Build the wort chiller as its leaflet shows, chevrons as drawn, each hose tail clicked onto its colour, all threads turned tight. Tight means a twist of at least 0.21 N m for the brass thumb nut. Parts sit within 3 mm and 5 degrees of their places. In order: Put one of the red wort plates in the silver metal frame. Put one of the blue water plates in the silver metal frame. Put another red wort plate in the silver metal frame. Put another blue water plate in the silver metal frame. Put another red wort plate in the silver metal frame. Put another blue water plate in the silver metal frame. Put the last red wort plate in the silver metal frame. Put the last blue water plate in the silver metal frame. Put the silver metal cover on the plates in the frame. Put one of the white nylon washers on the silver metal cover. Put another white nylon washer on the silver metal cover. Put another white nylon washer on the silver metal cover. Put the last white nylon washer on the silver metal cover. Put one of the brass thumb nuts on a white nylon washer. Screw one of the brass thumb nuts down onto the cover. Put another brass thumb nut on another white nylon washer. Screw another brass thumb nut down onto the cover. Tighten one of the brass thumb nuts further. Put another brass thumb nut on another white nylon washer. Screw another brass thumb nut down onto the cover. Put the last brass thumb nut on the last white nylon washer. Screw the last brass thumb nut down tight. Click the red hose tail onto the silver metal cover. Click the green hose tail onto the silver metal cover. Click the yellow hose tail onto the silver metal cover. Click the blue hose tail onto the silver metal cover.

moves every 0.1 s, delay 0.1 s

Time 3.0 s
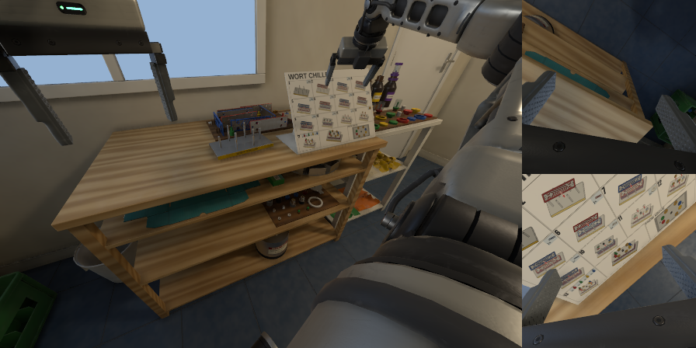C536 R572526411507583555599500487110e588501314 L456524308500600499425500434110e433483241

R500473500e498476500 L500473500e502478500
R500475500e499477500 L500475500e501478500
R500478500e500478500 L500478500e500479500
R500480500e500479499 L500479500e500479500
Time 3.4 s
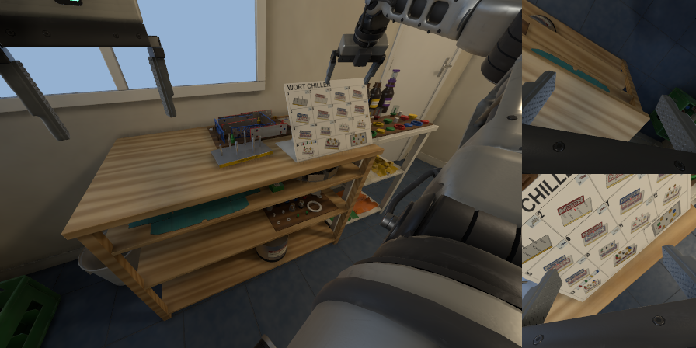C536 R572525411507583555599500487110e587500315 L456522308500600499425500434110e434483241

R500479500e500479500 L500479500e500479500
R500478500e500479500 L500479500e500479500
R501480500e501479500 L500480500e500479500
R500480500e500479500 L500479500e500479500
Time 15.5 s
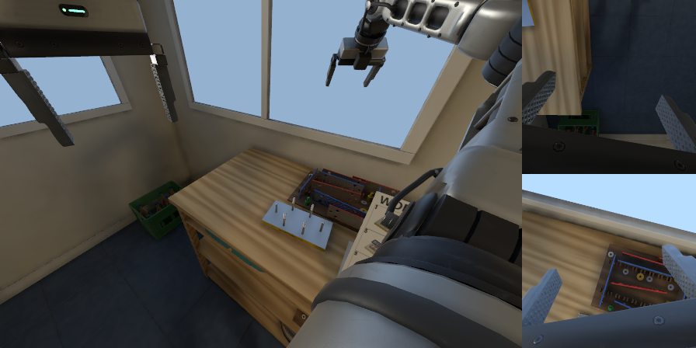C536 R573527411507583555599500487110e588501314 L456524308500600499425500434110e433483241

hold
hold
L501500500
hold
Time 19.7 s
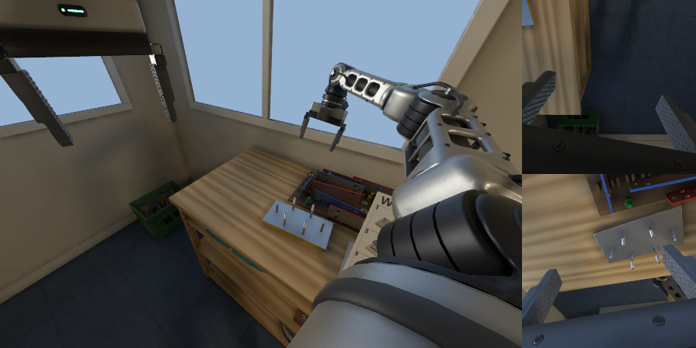C536 R550571393478597487578509437110e581528330 L456524308500600499425500434110e433483241

R492488500500496493500e489487503
R494489500501497495500
R497491501501498496500
R498495500500499497500
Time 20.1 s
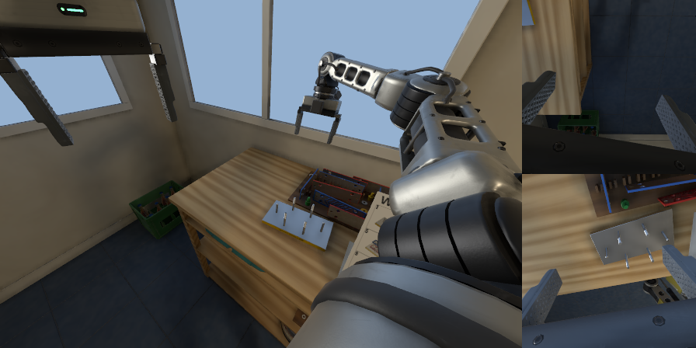C536 R547566393488598487581502441110e576522332 L456524308500600499425500434110e433483241

R499497500
hold
hold
hold
R505501500501505499500 L501507501504497502460
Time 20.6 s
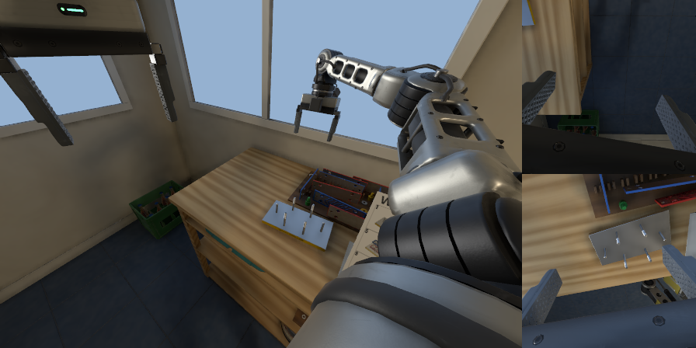C536 R547565393490599487581500442110e575521333 L456524308500600499425500434110e433483241

R513502500501512498500 L502515503509492505460
R525502500502522498500 L505526506517486506460
R534502500502530498500 L508535510525481504460
R540502500502535498500 L511540511530479496463
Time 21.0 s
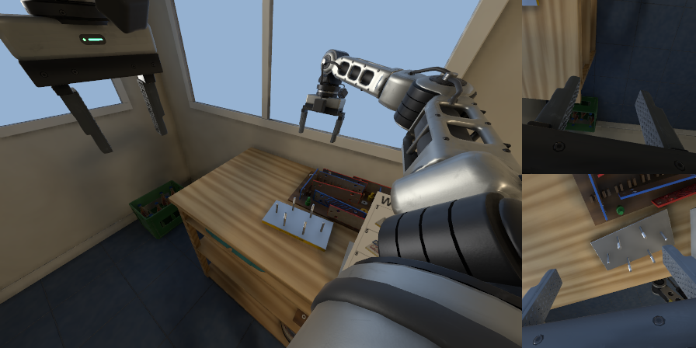C536 R552565393490599490570499428110e579523331 L457531309493599512433505426061e431480237

R541503500502537497500 L513540512533480487500e488492478
R535503500502532497500 L512533509527485483500e490495484
R526502500501523497500 L511524505518491482500
R522501500500518498500 L509518504513494483500
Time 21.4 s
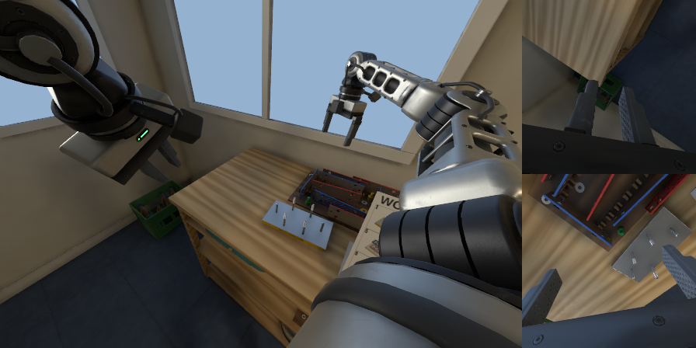C536 R569566393491600498526500403110e588528325 L462547314497586551459545421024e427476228

R520501500500517498500 L507516504512495484500
R520501499500517498500 L507515503511496485500e512493499
R520501499500517498500 L508516502508497483500e496504504
R520502500500518498500 L509517501505499481500e464526509
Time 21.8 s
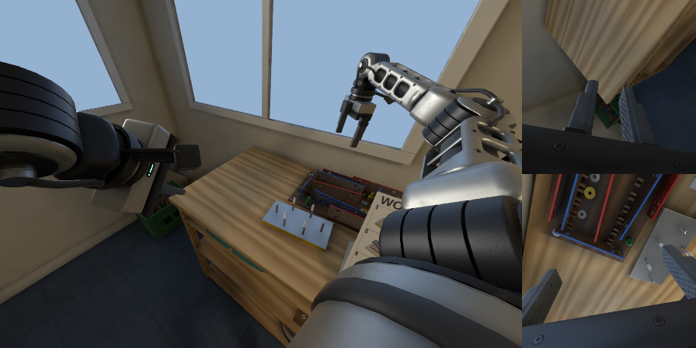C536 R578567393494600500499500400110e591530323 L465554316511574567479567429024e430474226

R519501500500518498500 L508515502505499480500
R519501499500517498500 L506513503506498480500
R521501499500518498500 L507514503505498478500
R524502499499520498500 L510518503503501471500
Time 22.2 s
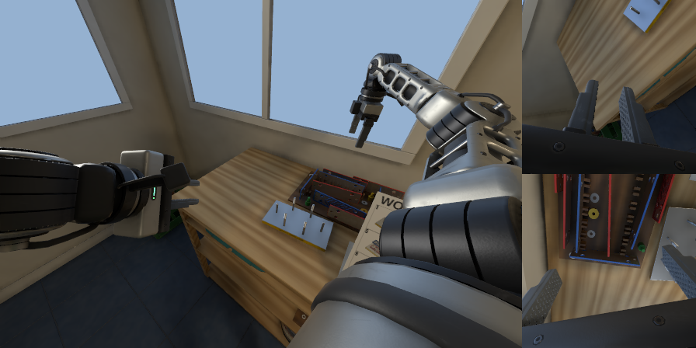C536 R586567392496600501473500404110e592531322 L469561316529563572501575434024e410491230

R525502499499521498500 L512522503501503464500
R521501499499518498500 L512526502497505460500
R515501500499513499500 L513527500492508457500
R508501500500507499500 L513526499487511457500
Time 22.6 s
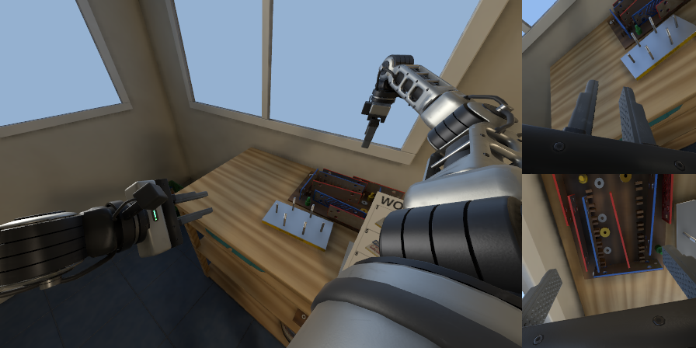C536 R596568392499600501447500415110e593532322 L474571318557541571535566434024e393527230

L512524499484514460500
L510520499483515466500
L508517498484514472500e519518526
L506513497487511480500e515520518
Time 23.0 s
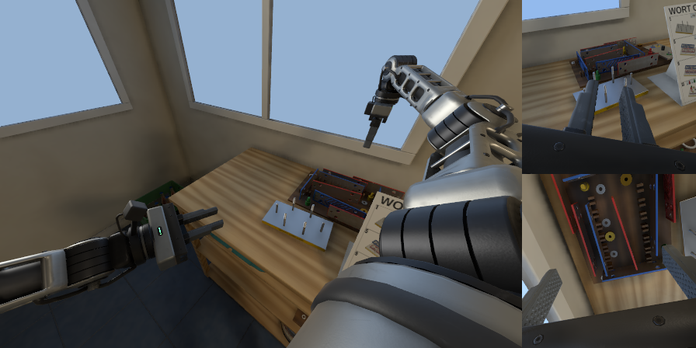C536 R598568392500600501441501419110e592532322 L478581317585513552548523415024e398536238

R500499500 L504509498491508487500e510514510
L503503499495505494500
hold
L500499500
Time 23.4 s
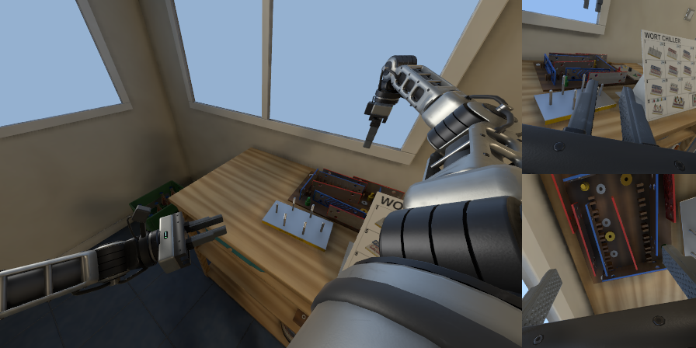C536 R598568392500600501441501419110e592532322 L480585317592500540540500408024e403542243

hold
hold
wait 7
Re500501500
hold
